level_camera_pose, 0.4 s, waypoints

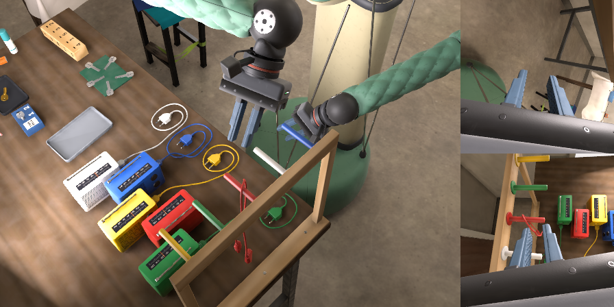R -33 707 491, -32 78 -54, -86 0 51, 18. L 81 1205 847, -73 68 13, -57 -70 43, 32. Camera 1901, -6 84 54, 100 7 0
R492677373468578446414500551018 L520801462427568513443430543032

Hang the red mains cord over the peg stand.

R479672385466575443414500551018
